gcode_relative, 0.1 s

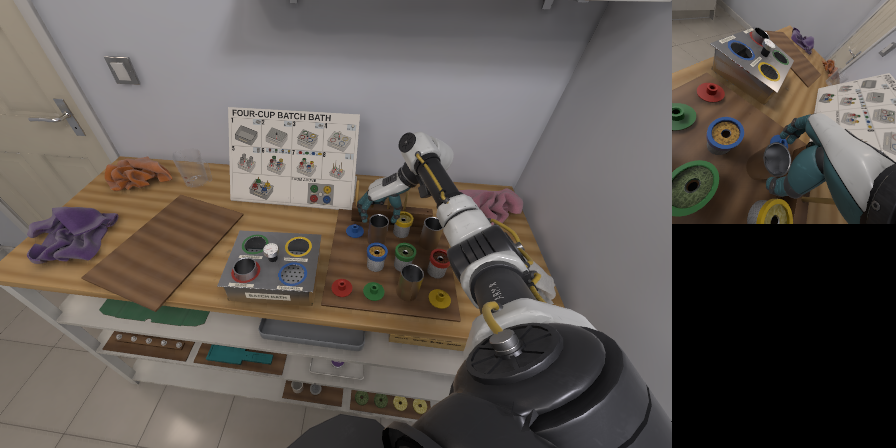R 477 -523 105, 0 0 -100, 70 71 0, 63, tips 15 9 125, 23 87 126, 7 86 125, -10 41 65, -22 39 59. Base. Head -37 45. Camera 56 -56 695, 57 -43 -71, -60 -80 0

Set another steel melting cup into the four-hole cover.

G91 G1 X0.2 Y-0.2 Z-3.9 A-0.1 B-0.2 C0.0 S56.8
M100 (thumb) 0.1 1.5 0.0
M100 (index) 0.0 -2.5 0.0
M100 (middle) 0.0 -1.7 0.0
